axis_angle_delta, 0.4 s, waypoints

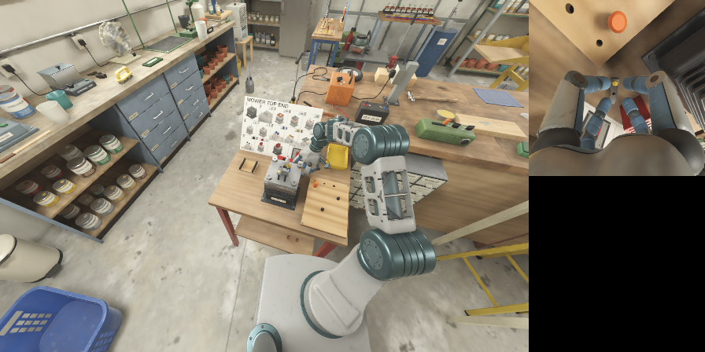R 621 65 34, 0 14 -99, 6 99 14, 35, tips 0 -27 157, 27 0 158, 0 27 158, -27 0 157. Base. Camera 13 175 748, 60 10 -80, 16 -99 0

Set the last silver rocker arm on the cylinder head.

position: -0.1 0.0 -1.7; gripper: 2.6; thumb: 0.0 0.2 0.0; index: -0.3 0.0 0.0; middle: 0.0 -0.3 0.0; ring: 0.1 0.0 0.0
